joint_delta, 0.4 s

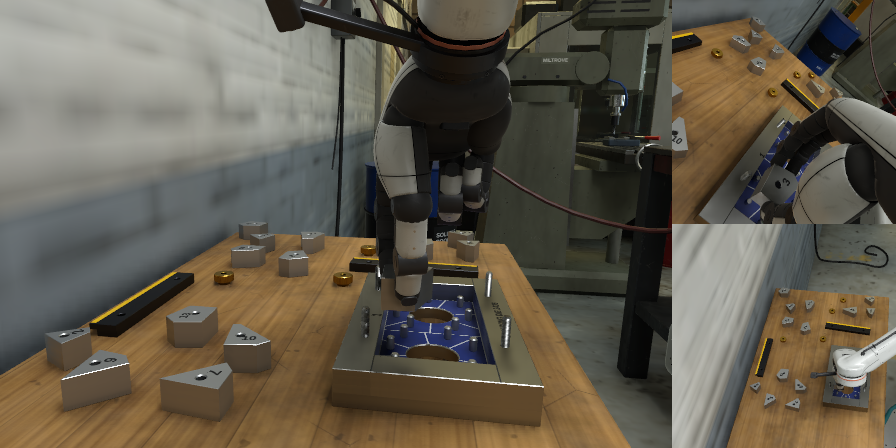R joints -34 15 99 -66 104 93, 532 159 108, 1 -1 -100, 11 -99 1, 41, tips 22 34 177, 34 95 178, 9 97 178, -14 60 80, -31 59 72. Torso joints 455. Base. Camera 520 618 243, 16 -97 -20, -99 -16 1

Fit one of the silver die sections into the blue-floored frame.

R502504497504498499485t502525494i498489497m500488496r500500500l501500500 B500500500
